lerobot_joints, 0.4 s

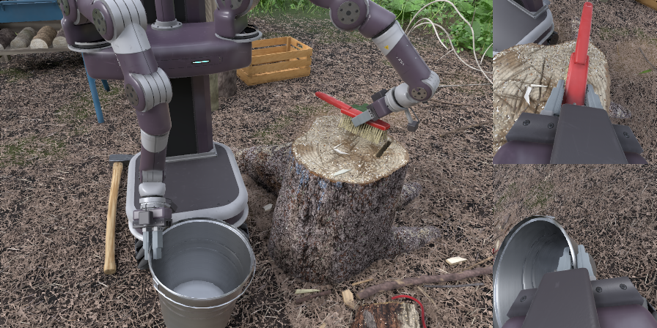R joints -33 96 45 57 32 -62 32, 371 -114 264, 73 -10 -68, -34 -91 -24, 14. L joints 60 67 41 28 157 -83 -23, 171 553 492, -62 -31 -72, -44 90 0, 40. Torso joints 424. Camera 1077 -19 1024, -80 18 -57, 22 98 0
{"right_j1.pos": -32.9, "right_j2.pos": 96.4, "right_j3.pos": 45.0, "right_j4.pos": 57.1, "right_j5.pos": 32.5, "right_j6.pos": -62.3, "right_j7.pos": 32.3, "right_grip.pos": 15, "left_j1.pos": 60.0, "left_j2.pos": 67.3, "left_j3.pos": 40.6, "left_j4.pos": 28.4, "left_j5.pos": 157.1, "left_j6.pos": -83.0, "left_j7.pos": -22.6, "left_grip.pos": 43, "t1.pos": 423.7}

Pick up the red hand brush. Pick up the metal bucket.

{"right_j1.pos": -45.2, "right_j2.pos": 86.7, "right_j3.pos": 38.6, "right_j4.pos": 65.4, "right_j5.pos": 56.2, "right_j6.pos": -51.4, "right_j7.pos": 13.4, "right_grip.pos": 0, "left_j1.pos": 56.6, "left_j2.pos": 58.6, "left_j3.pos": 51.6, "left_j4.pos": 31.7, "left_j5.pos": 149.1, "left_j6.pos": -74.9, "left_j7.pos": -26.5, "left_grip.pos": 32, "t1.pos": 430.1}
